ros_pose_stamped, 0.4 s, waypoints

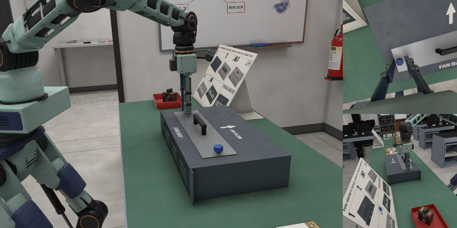R 533 159 27, 0 -1 -100, 33 -94 1, 34. Camera 657 -832 332, -17 93 -32, 99 16 -4
pose: {position: {x: 0.5331, y: 0.1595, z: 0.0267}, orientation: {x: 0.986, y: 0.166, z: 0.001, w: 0.004}}
gripper: {position: 0.0344}

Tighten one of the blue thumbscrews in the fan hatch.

pose: {position: {x: 0.5341, y: 0.1603, z: 0.0263}, orientation: {x: 0.978, y: 0.210, z: 0.001, w: 0.004}}
gripper: {position: 0.0144}
